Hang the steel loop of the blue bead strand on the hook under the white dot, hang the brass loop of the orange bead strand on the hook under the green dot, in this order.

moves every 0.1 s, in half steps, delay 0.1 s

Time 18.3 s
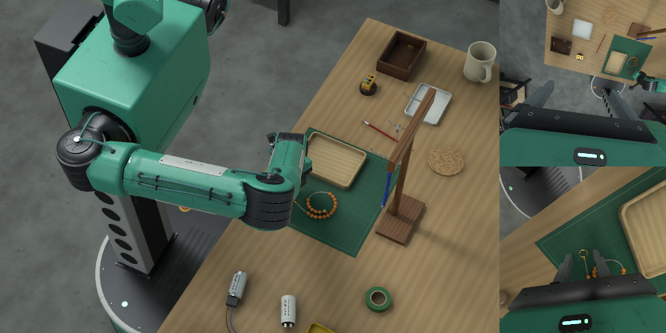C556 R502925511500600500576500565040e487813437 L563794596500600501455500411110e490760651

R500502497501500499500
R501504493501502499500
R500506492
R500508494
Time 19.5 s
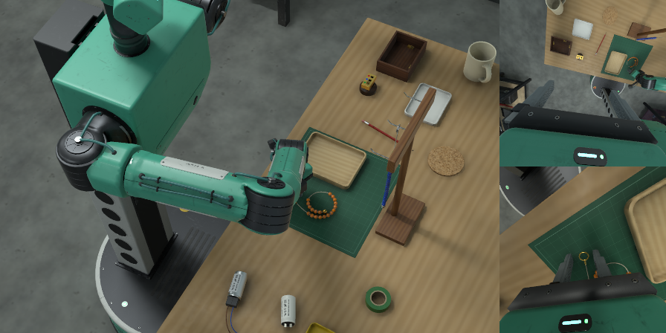C556 R503930509500600500577499564040e487817437 L563794596500600501455500411110e490760651

hold
hold
hold
hold
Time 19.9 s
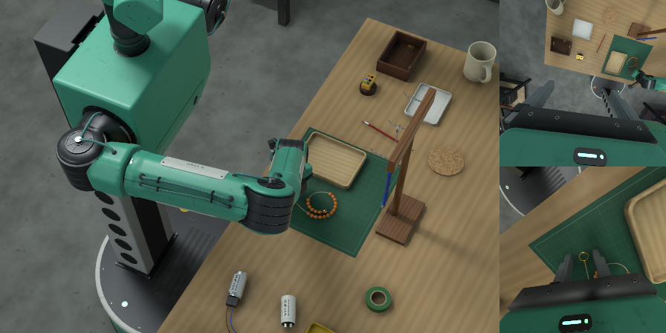C556 R503930510500600500577499564040e487817437 L563794597500600501455500411110e490760651

hold
R499500499500500500470
hold
hold
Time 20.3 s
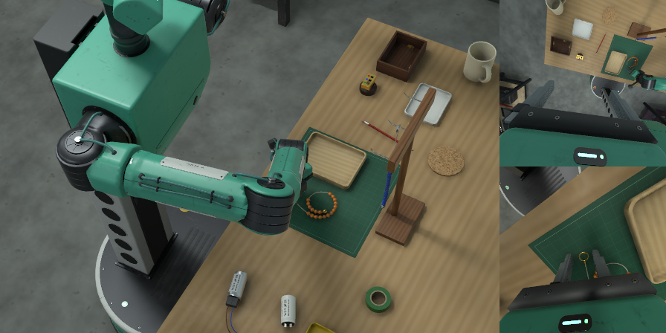C556 R503930509500600500577499564028e487817437 L563794597500600501455500411110e490760651

hold
hold
hold
hold
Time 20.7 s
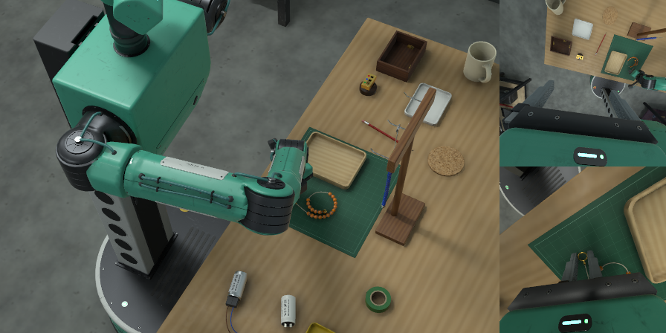C556 R503930509500600500577499564019e487817437 L563794597500600501455500411110e490760651

R497488500500492500500
R497472500500480500500
R500450500501460501500
R503432497503442503500
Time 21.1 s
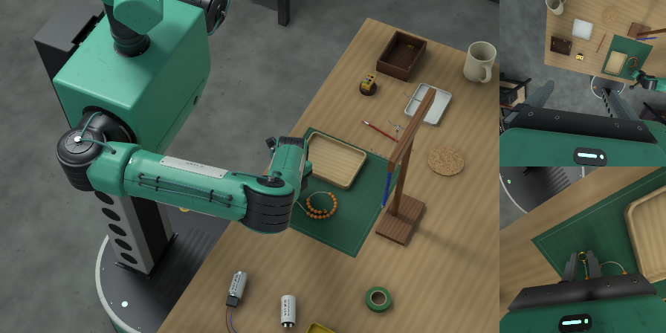C556 R503926509500600500570500572019e487815436 L563794597500600501455500411110e490760651

R505414494503428506500
R510404493503420508500
R511400491503416511500
R514398488502416515500
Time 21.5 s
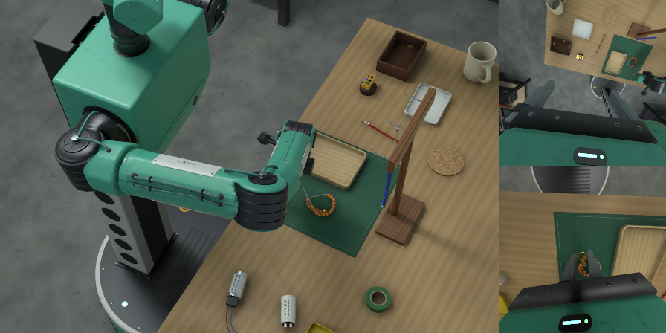C556 R505908508495600501523500597019e484805432 L563794596500600501455500411110e490760651

R516400488498416520500
R518400487495416523500
R515400487494414521500
R515398487491414519500
